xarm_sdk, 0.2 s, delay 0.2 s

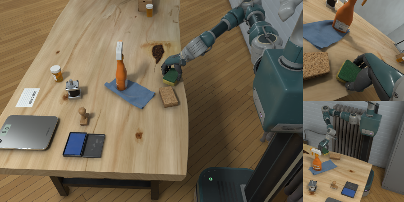R 384 -362 26, 0 1 -100, 88 -47 0, 56, tips 15 9 125, 21 80 126, 4 80 126, -13 77 122, -28 77 110. Camera 444 617 841, 3 -70 -71, -100 -4 0
arm.set_servo_cartesian([384.0, -361.8, 26.3, -179.9, -0.5, 62.2])
arm.set_gripper_position(493)
arm.move_thumb(15.1, 8.9, 124.6)
arm.move_index(20.5, 79.5, 125.5)
arm.move_middle(4.2, 79.5, 125.6)
arm.move_ring(-12.7, 76.6, 121.5)
arm.move_little(-27.8, 77.1, 109.6)

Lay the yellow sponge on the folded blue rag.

arm.set_servo_cartesian([384.2, -361.6, 52.4, -179.9, -0.5, 62.2])
arm.set_gripper_position(359)
arm.move_thumb(14.9, 13.5, 124.6)
arm.move_index(20.5, 76.5, 125.5)
arm.move_middle(4.2, 77.5, 125.6)
arm.move_ring(-12.7, 74.4, 121.2)
arm.move_little(-27.8, 76.9, 109.6)
